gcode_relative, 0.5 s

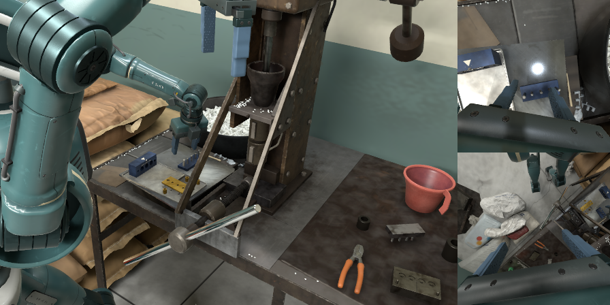R 359 -213 596, 0 0 -100, 0 100 0, 110. L 496 354 107, -5 28 -96, 99 16 -1, 62. Base. Camera 87 -818 800, 38 78 -49, 91 -41 6

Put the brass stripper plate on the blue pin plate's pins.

T2 G91 G1 X-23.1 Y-3.4 Z6.7 A2.6 B0.9 C-30.7 S47.4
